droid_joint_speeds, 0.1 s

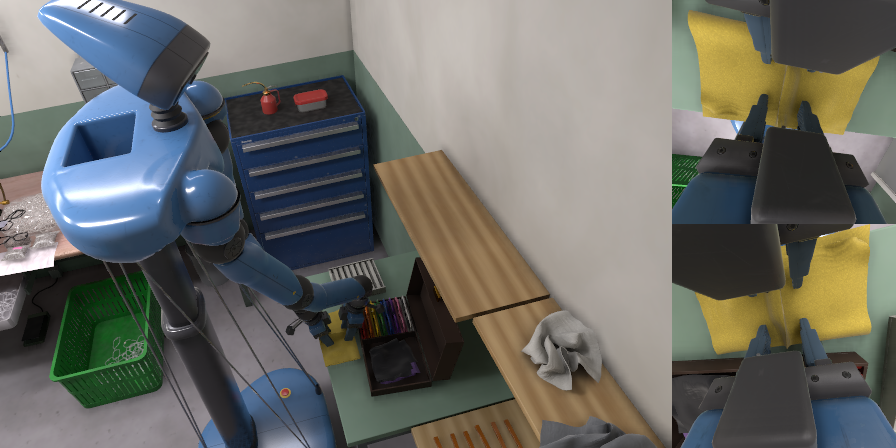R joints -33 21 38 10 -73 -151, 363 8 17, -29 1 -96, 2 100 0, 44. L joints -54 -9 76 -16 -57 61, 293 7 18, 29 -1 -96, -2 -100 0, 44. Torso joints 841. Base. Camera 201 -1064 1463, 12 75 -66, 97 -24 -9

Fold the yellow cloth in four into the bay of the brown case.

[0.00, -0.01, 0.01, 0.00, 0.00, 0.00, 0.53, 0.00, 0.00, 0.00, 0.00, 0.00, 0.00, 0.53, 0.000, 0.000, 0.000, 0.00]
